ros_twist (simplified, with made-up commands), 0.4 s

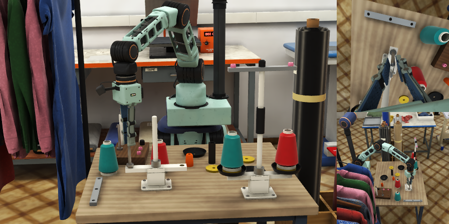R 579 -236 169, 1 1 -100, -88 -47 -1, 19. Base. Camera 2078 -131 656, -97 2 -26, 2 100 -2

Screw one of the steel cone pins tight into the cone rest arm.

twist: {linear: {x: 0.000, y: 0.000, z: 0.000}, angular: {x: -0.02, y: 0.00, z: 2.00}}
gripper: {position: 0.019}
cmd_vel: {linear: {x: 0.000, y: 0.000}, angular: {z: 0.000}}
